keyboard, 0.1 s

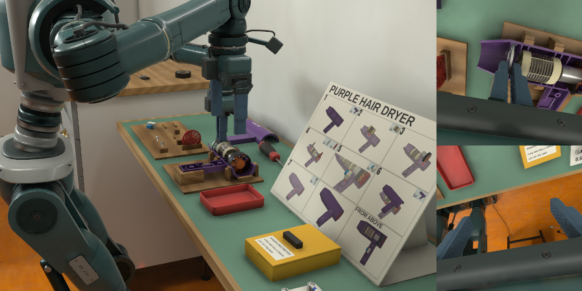R 18 286 941, 0 100 0, 34 0 -94, 110. L 10 475 1386, -1 100 0, 37 0 -93, 6. Base. Camera 543, 0 34 94, 100 0 0

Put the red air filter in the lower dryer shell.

L> a3 r10 w4 z2
